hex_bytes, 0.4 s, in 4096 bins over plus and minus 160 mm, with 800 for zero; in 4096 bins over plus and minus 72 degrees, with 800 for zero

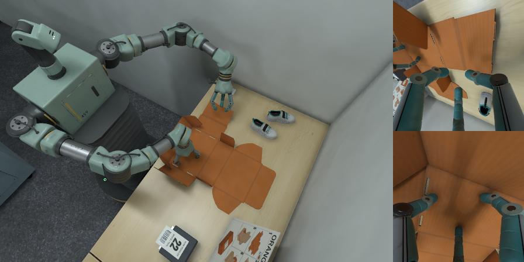R -96 1094 440, 1 100 1, 65 -2 76, 91, tips 0 -53 146, 47 27 147, -46 27 147. L 88 1009 668, -9 87 -49, 17 50 85, 40, tips 0 23 145, 26 -15 147, -26 -15 146. Base. Camera 1111, -3 88 47, 100 4 0

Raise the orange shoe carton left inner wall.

8078067FD80080080059D8007EF80180080080080080080078EA7298D800800800B0580081A803800800800800800800800800800
